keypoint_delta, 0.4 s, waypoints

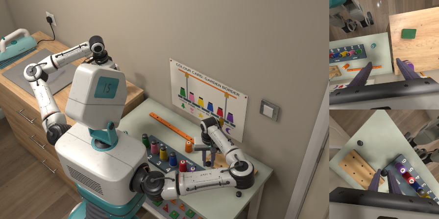R 121 1436 1080, 0 100 0, -100 0 2, 25. L -338 1226 1417, 6 100 7, -74 0 67, 90. Base. Camera 1554, -4 70 71, 100 6 0

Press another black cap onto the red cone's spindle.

R415481520475500500524500499 L500500500
